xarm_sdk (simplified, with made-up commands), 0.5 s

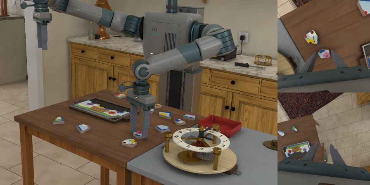R 618 -400 283, 0 0 -100, -46 -89 0, 53. L 696 212 21, 0 0 -100, -35 -94 0, 63. Base. Camera 1874 923 607, -82 -50 -29, -53 85 4
right.set_servo_cartesian([618.0, -400.3, 283.1, -180.0, 0.1, -27.2])
right.set_gripper_position(355)
left.set_servo_cartesian([695.6, 212.4, 20.9, 179.8, 0.1, -20.5])
left.set_gripper_position(421)
base.move(0.0, 0.0, 0.0)

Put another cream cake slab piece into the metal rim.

right.set_servo_cartesian([618.1, -400.4, 283.1, -180.0, 0.1, -27.2])
left.set_servo_cartesian([695.6, 213.0, 19.5, 179.8, 0.1, -20.5])
left.set_gripper_position(302)
base.move(-0.1, 0.0, 0.0)
